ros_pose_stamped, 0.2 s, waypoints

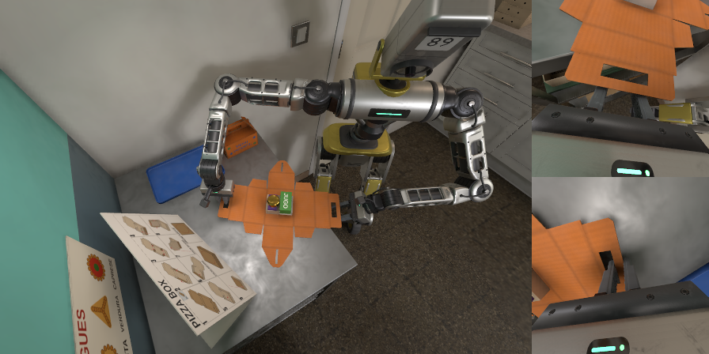R 304 -543 877, -1 0 -100, 2 -100 0, 13. L 295 -101 823, 2 -77 -64, -100 -2 0, 40. Base. Camera 723 -297 1696, -55 -9 -83, -11 99 -4
right_pose: {position: {x: 0.3039, y: -0.5426, z: 0.8768}, orientation: {x: -1.000, y: -0.010, z: 0.003, w: 0.000}}
right_gripper: {position: 0.0130}
left_pose: {position: {x: 0.2946, y: -0.1010, z: 0.8228}, orientation: {x: 0.649, y: -0.633, z: 0.302, w: 0.295}}
left_gripper: {position: 0.0398}
base: {forward: 0.0000, left: 0.0000, turn_left: 0.000}

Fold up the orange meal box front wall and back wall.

right_pose: {position: {x: 0.3039, y: -0.5425, z: 0.8768}, orientation: {x: -1.000, y: -0.010, z: 0.003, w: 0.000}}
right_gripper: {position: 0.0080}
left_pose: {position: {x: 0.2944, y: -0.1008, z: 0.8229}, orientation: {x: 0.649, y: -0.633, z: 0.302, w: 0.295}}
